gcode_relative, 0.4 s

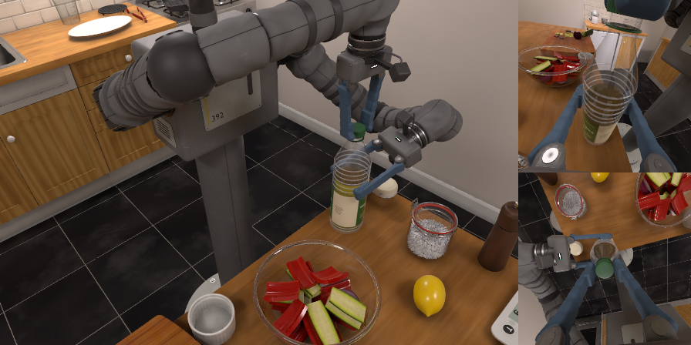R 425 81 281, 0 0 -100, -7 -100 0, 34. L 423 77 141, -25 -91 -34, -97 26 1, 75. Camera 845 -486 728, -62 46 -63, 63 77 -6

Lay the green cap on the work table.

T1 G91 G1 X-0.3 Y0.7 Z3.8 A0.1 B0.1 C6.9 S29.7
T2 G91 G1 X0.0 Y0.0 Z0.0 A0.0 B0.0 C0.0 S73.0
